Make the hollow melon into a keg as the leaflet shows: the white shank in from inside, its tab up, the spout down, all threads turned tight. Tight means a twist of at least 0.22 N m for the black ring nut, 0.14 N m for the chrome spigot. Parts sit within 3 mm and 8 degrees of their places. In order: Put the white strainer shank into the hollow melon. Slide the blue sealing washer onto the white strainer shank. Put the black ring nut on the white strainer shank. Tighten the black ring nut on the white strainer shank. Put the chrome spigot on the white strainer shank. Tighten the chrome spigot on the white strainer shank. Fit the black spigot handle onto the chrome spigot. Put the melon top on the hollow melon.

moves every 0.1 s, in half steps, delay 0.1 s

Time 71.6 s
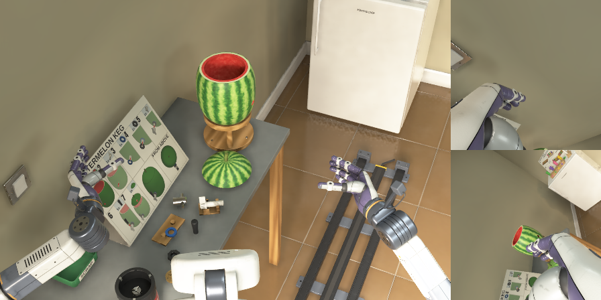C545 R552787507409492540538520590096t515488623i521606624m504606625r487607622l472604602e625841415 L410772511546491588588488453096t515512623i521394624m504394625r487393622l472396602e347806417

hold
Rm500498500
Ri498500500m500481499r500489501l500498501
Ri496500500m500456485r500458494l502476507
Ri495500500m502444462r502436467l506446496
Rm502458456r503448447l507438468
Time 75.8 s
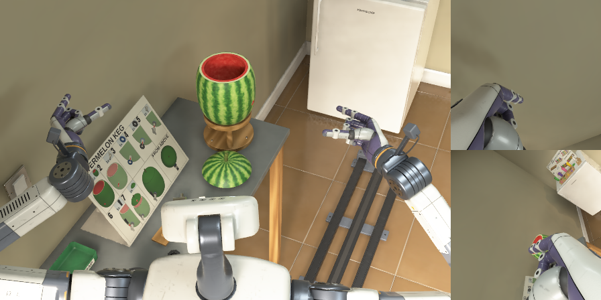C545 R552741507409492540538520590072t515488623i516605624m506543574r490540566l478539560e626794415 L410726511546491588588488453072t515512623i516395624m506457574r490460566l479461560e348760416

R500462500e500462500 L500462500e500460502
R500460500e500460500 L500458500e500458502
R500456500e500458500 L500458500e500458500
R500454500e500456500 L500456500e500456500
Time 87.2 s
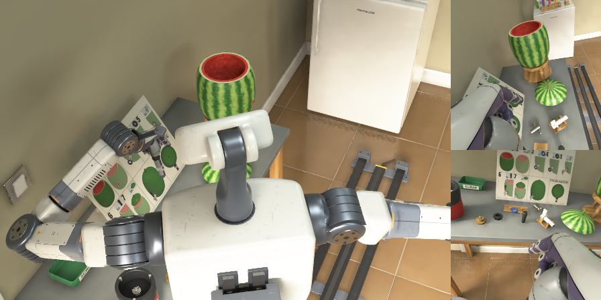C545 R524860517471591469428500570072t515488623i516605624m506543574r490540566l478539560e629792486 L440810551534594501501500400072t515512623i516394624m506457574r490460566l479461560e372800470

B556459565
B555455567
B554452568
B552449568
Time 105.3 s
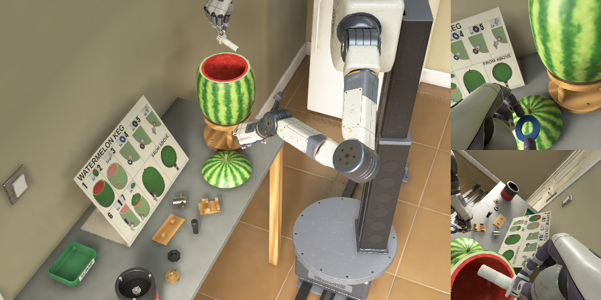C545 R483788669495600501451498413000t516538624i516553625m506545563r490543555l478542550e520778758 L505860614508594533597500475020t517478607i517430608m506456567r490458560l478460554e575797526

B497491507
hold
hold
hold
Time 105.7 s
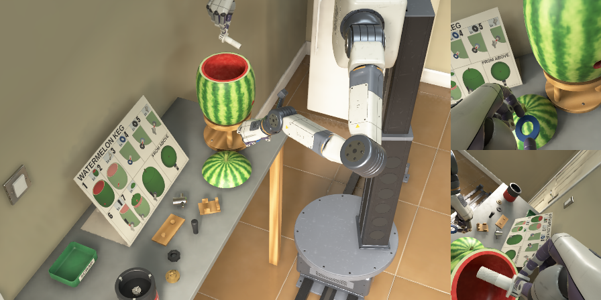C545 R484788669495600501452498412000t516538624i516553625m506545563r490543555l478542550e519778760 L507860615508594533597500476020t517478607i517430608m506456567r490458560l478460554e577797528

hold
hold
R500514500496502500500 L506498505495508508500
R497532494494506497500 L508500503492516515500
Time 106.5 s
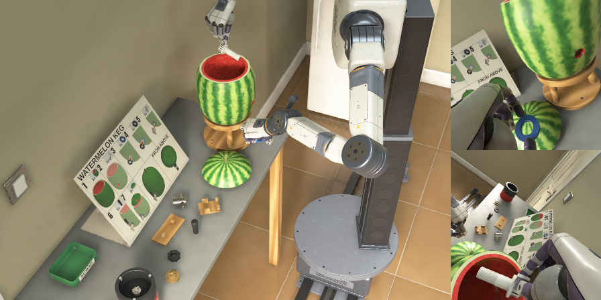C545 R483799666498600494446494416000t515538624i516553625m506545563r490543555l478542550e522786760 L509860615493597522586517452020t517478607i517430608m506456567r490458560l478460554e579794527

R500516498 L518492522484540538500
R500504498 L518492524484540538500
L517490526484540540500
L517488530484540540500t499498499i501504499l501500501
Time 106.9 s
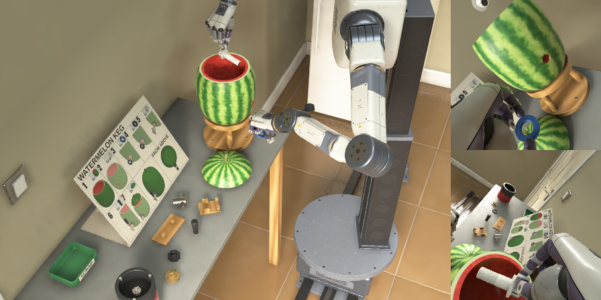C545 R483801666498600492445492417000t515538624i516553625m506545563r490543555l478542550e523788761 L512858620469594515560532426020t517478607i517430608m506456567r490458560l478460554e581794527

L518486534484538538500t499497499i501505499l501500500
L520484540486538541500m500500499r500500499
L521482545488538541500t499496498i501506498l500500499
L521482545487538543500m500500498r499499498l500499499
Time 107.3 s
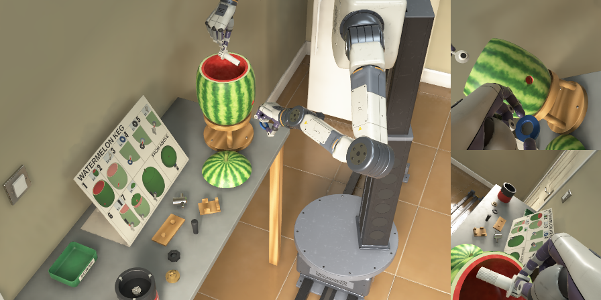C545 R483801666498600492445492417000t515538624i516553625m506545563r490543555l478542550e523788760 L515854628447583517526535410020t516478607i517431608m506456567r490459559l479460554e582797528

L523480547487538543500l500499499
L525480551487538543500
L526478555487536545500
L526476555489534543500
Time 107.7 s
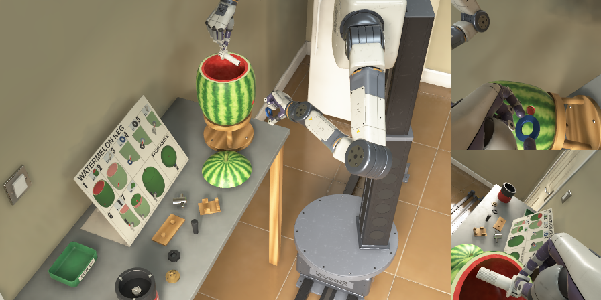C545 R483801665498600492445492417000t515538624i516553625m506545563r490543555l478542550e523788760 L520849640428564527489528405019t516478607i517430608m506456565r490458558l478459553e581801530

L526478553492532541500
L525480549492530537500
L520484538495524528500
L513488526498516518500
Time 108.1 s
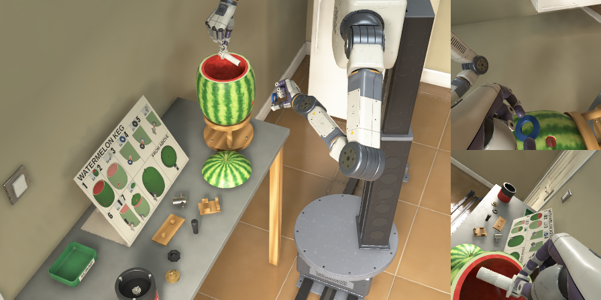C545 R483801666498600492445492417000t515538624i516553625m506545563r490543555l478542550e523788760 L525843650420545540463516408019t516477607i517430608m506456565r490458558l478459553e576805533

L507494513499508510500t500497499i501505498r500500499l500500499
Lt500498499i501504499r500501500l500501500
Lm500500501r500501501l501501501
Lm500500502r500501502l501501502
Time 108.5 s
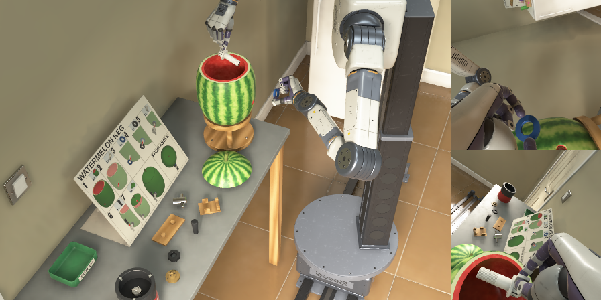C545 R483801665498600492445492417000t515538624i516553625m506545563r490543555l478542550e523788760 L526842652420542543459514410019t517478607i518430608m506456565r490459558l478459553e576806533

Li500504498
hold
L498500500
hold
hold
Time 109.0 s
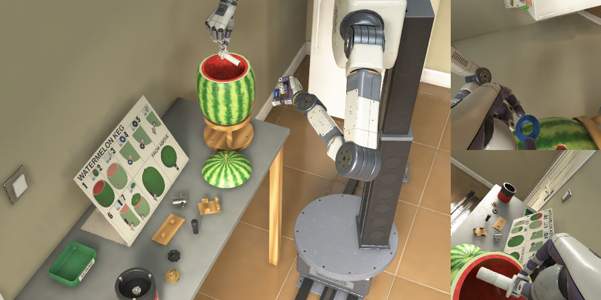C545 R483801665498600492445492417000t515538624i516553625m506545563r490543555l478542550e523788760 L525842652420542542459514410019t517478607i517430608m506456567r490459560l479460554e575806533

hold
R500522500500498496500
R500546498499494494500
R500566498499490494500
R502572498499490494500
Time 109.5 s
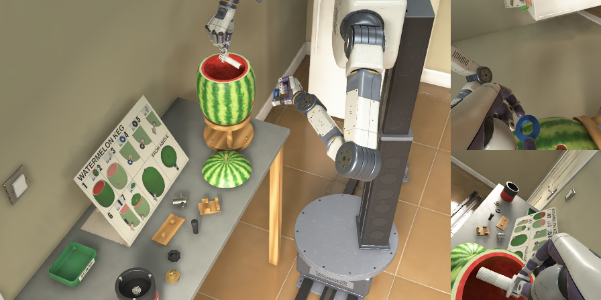C545 R483809665501600492448494415000t515538624i516553625m506545563r490543555l478542550e525792761 L525843652420542542459514410019t517478607i517430608m506456567r490459560l479460554e575806533

R502574498497490494500
R500572498497492492500
R500568498499494490500
R500562498499496490500
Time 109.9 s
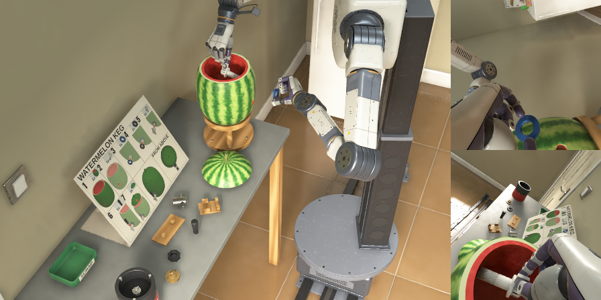C545 R484823665507599490453495412000t515538624i516553625m506545563r490543555l478542550e529800760 L525842652420542542459514410019t517478607i517430608m506456567r490459560l479460554e575806533

R498558498499498490500
R498556498499498490500
R498554498501500490500
R496550500501500490500
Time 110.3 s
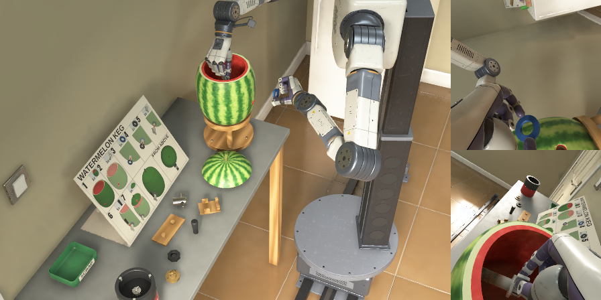C545 R484836664515598490455498411000t515538624i516553625m506545563r490543555l478542550e530804758 L525843652420542542459514410019t517478607i517430608m506456567r490459560l479460554e575806533

R496544500501500490500
R498538500499500492500
R500524500
R500508500500502498500
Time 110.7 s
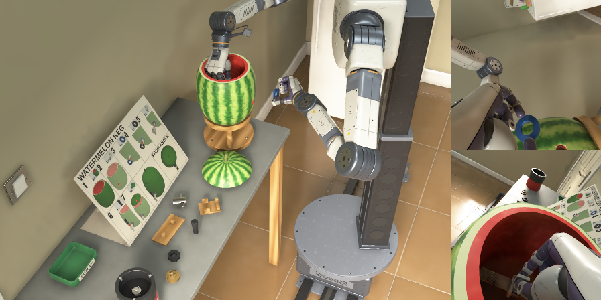C545 R483845664522597490454501411000t515538624i516553625m506545563r490543555l478542550e531807756 L525843652420542542459514410019t517478607i517430608m506456567r490459560l479460554e575806533

L500500500
hold
hold
R502498500496498500500
R504498498492496499500
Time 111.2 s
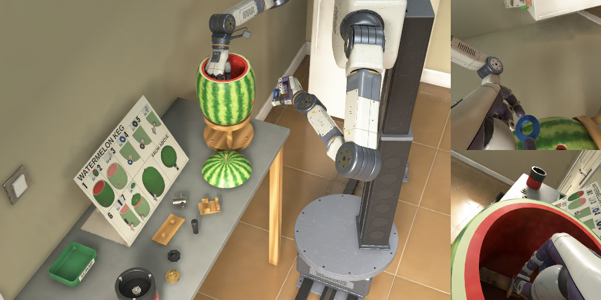C545 R483845664522597490454502411000t515538624i516553625m506545563r490543555l478542550e531807756 L525843652420542542459514410019t517478607i517430608m506456567r490459560l479460554e575806533

R506500497494496497500
R506504497497498494500
R507506495499500492500
R507506495501502490500
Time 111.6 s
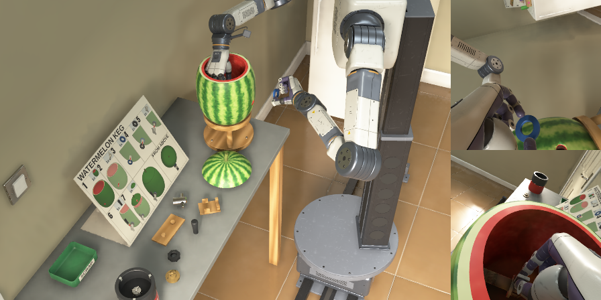C545 R485845663525596487456500410000t515538624i516553625m506545563r490543555l478542550e532808756 L525843652420542542459514410019t517478607i517430608m506456567r490459560l479460554e575806533

R509506495501502490500
R509504495501500490500
R500500500500500500500
R494500501500500500500
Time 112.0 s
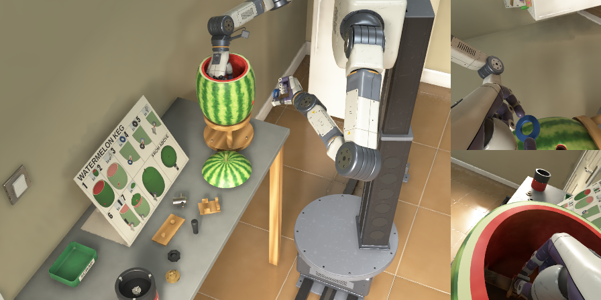C545 R487846662531594488455504411000t515538624i516553625m506545563r490543555l478542550e531808755 L525842652420542542459514410019t517478607i517430608m506456567r490459560l479460554e575806533

hold
hold
R500500500498500500500
Rt501515495i503482492
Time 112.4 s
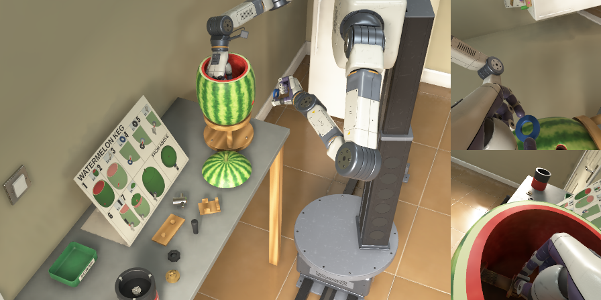C545 R486846663530595488455503411000t515538624i516553625m506545563r490543555l478542550e531808754 L525843652420542542459514410019t517478607i517430608m506456567r490459560l479460554e575806533

hold
R494502503500500496500
R489502505
hold
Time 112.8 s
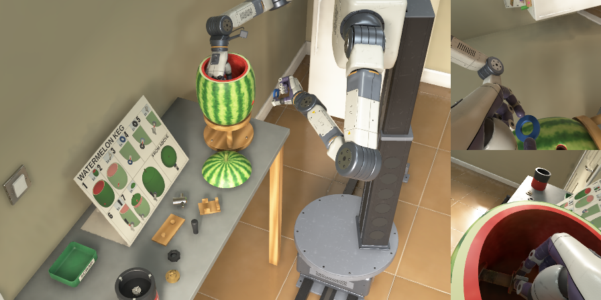C545 R485846663531594489455504411000t516537624i521552625m506545563r490543555l478542550e530808754 L525842652420542542459514410019t517478607i517430608m506456567r490459560l479460554e575806533

R494502503
hold
Rt502516494
hold
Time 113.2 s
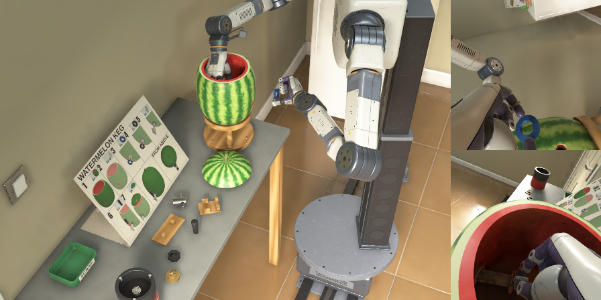C545 R485846663531595489455504411000t516537624i521552625m506545563r490543555l478542550e530808754 L525842652420542542459514410019t517478607i517430608m506456567r490459560l479460554e575806533

R499502506496506496500
R501504508495512491500
R503508508495512489500
R500500502500496502500t503516494
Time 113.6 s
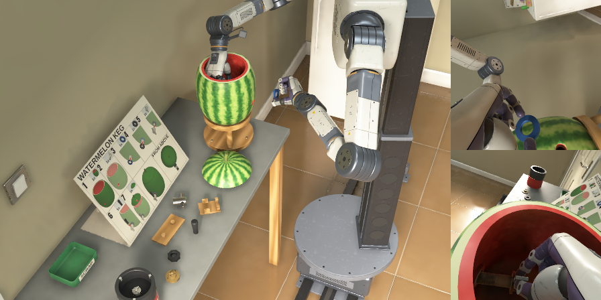C545 R485845663532594487450505414000t516538624i521552625m506545563r490543555l478542550e531808755 L525843652420542543459514410019t517478607i517430608m506456567r490459560l479460554e575806533

hold
Rt501516494i498484493
hold
R500500500
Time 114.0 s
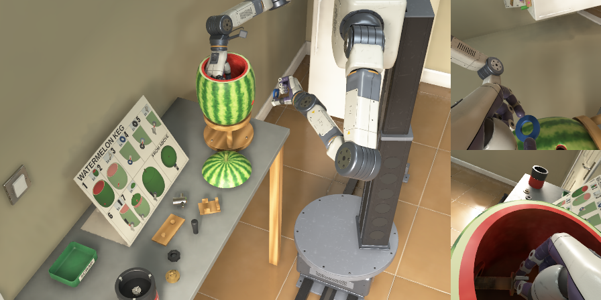C545 R485845663531595488453504412000t514538624i520553626m506545563r490543555l478542550e531808754 L525843652420542542459514410019t517478607i517430608m506456567r490459560l479460554e575806533

hold
R498500502
R491500505
R489500505
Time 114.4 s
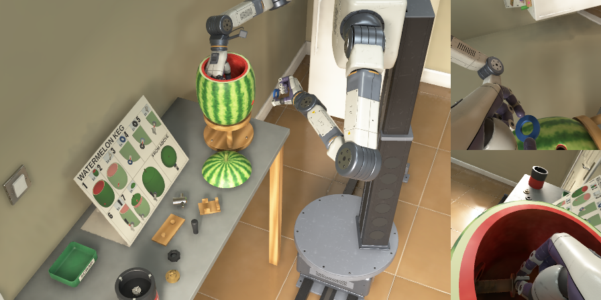C545 R484845663531594488453504412000t513538624i519553626m506545563r490543555l478542550e531808754 L525842652420542542459514410019t517478607i517430608m506456567r490459560l479460554e575806533

R489500505
hold
hold
hold
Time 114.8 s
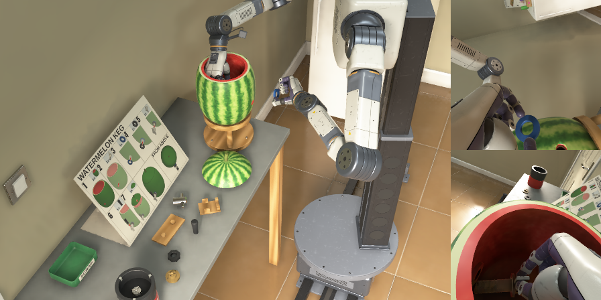C545 R484846663530595488452504412000t513538624i519553626m506545563r490543555l478542550e530808754 L525842652420542542459514410019t517478607i517430608m506456567r490459560l479460554e575806533

R495500506496502498500
R499500506492508495500
R503502506491512493500
R498502504502496502500
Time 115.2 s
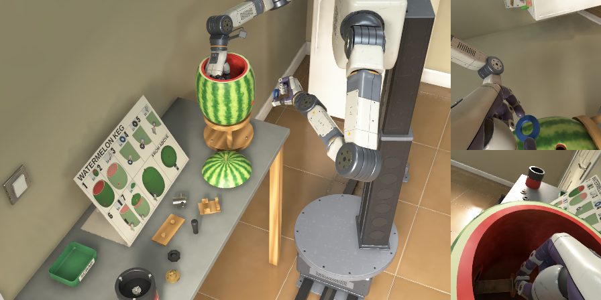C545 R484845663530594485449503414000t513538624i519553626m506545563r490543555l478542550e532809755 L525843652420542543459514410019t517478607i517430608m506456567r490459560l479460554e575806533

hold
R496500502
hold
hold
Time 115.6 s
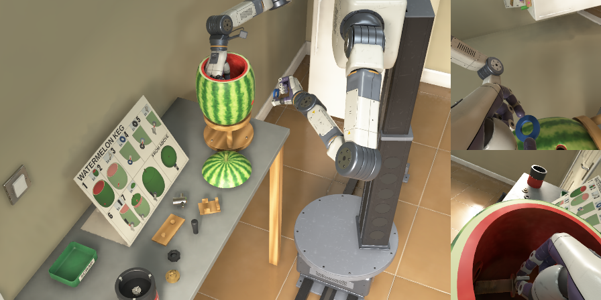C545 R484846663529595489452504412000t513538624i519553626m506545563r490543555l478542550e531808754 L525843652420542542459514410019t517478607i517430608m506456567r490459560l479460554e575806533

hold
R494500503
R489500507
hold
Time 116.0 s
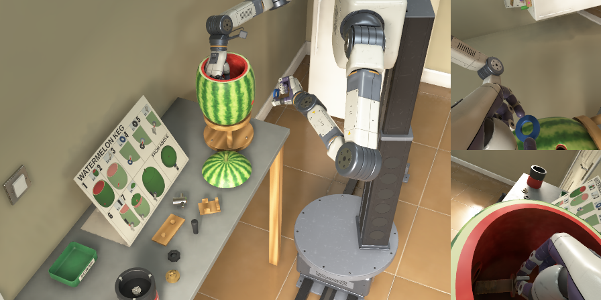C545 R483846663528595489452504412000t513538624i519553626m506545563r490543555l478542550e531808754 L525842652420542542459514410019t517478607i517430608m506456567r490459560l479460554e575806533

R489500505
hold
R491500505496500496500
Rt504515495i500483492
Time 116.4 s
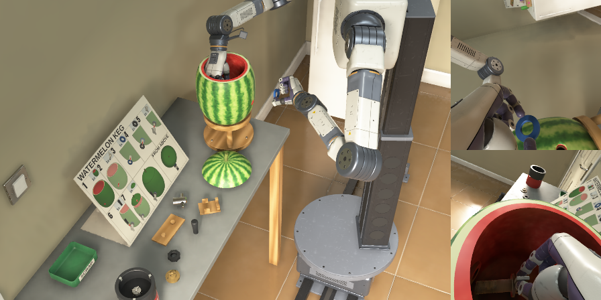C545 R483846663528595489452504412000t513538624i519553626m506545563r490543555l478542550e531808754 L526842652420542542459514410019t517478607i517430608m506456567r490459560l479460554e575806533

hold
hold
R497498506496504498500
R501496506494506499500t506514495i495484493
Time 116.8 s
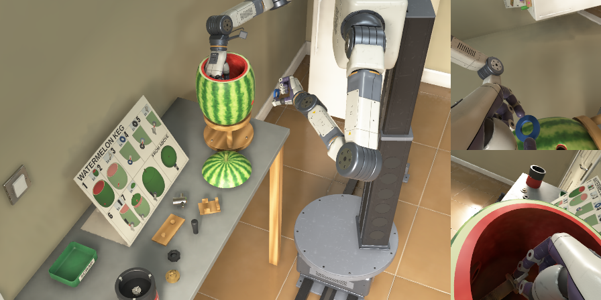C545 R483846663527595488451503413000t512540623i525550625m506545563r490543555l478542550e531808755 L525842652420542543459514410019t517478607i517430608m506456567r490459560l479460554e575806533

R505494507492508501500t505513495i495487494
R498500504498500500500
R496502504i499484492
hold
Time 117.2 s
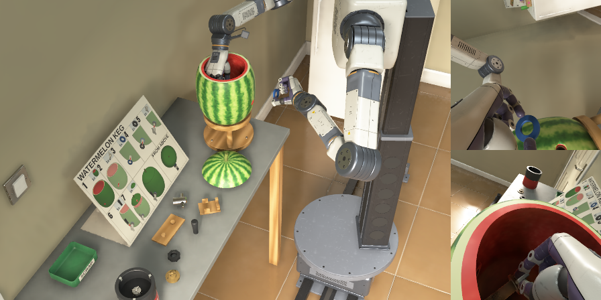C545 R484846664526596487450502413000t510541623i521551625m506545563r490543555l478542550e532808756 L526842652420542542459514410019t517478607i517430608m506456567r490459560l479460554e575806533

hold
hold
hold
R491498507496502496500
R487498509
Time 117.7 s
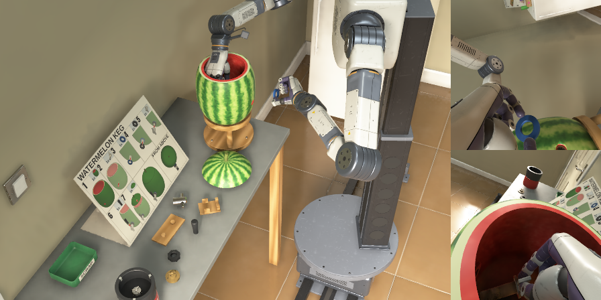C545 R484846664526596487450502414000t509539623i517551625m506545563r490543555l478542550e532808756 L525842652420542542459514410019t517478607i517430608m506456567r490459560l479460554e575806533

R485500508t507516495i503484493
R489500509496500498500
hold
hold
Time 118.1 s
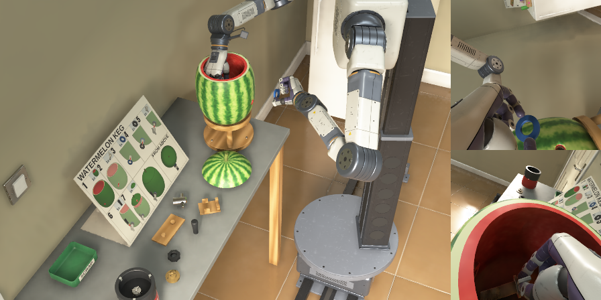C545 R483845664526596486449501414000t508539623i517551625m506545563r490543555l478542550e532808756 L526842652420542543459514410019t517478607i517430608m506456567r490459560l479460554e575806533

hold
Rt506515495
hold
hold
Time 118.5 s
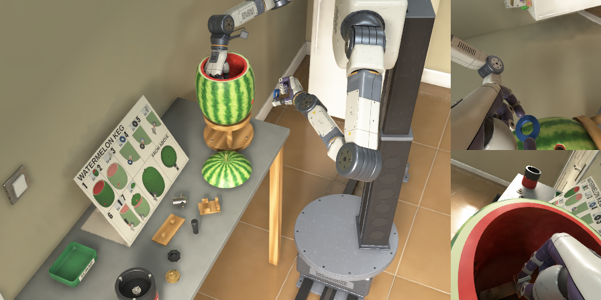C545 R483846664526596486449502414000t508539623i517551625m506545563r490543555l478542550e532808756 L526842652420542543459514410019t517478607i517430608m506456567r490459560l479460554e575806533

R491496507498498500500t505513496i502486494
R493492507502494504500t505511497i502487495
R493488507503492508500t505510497i502488495
R493484507503492510500t504509497i502489496
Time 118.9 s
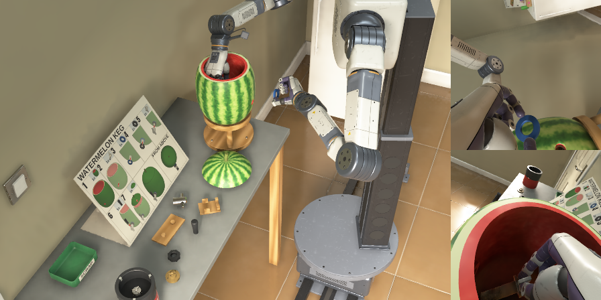C545 R483846664523597489451502413000t508538623i517551625m506545563r490543555l478542550e531808756 L525843652420542543459514410019t517478607i517430608m506456567r490459560l479460554e575806533

R495488506503494506500i502490496
Rt505509498i502491497
Rt504508498
Ri501492497
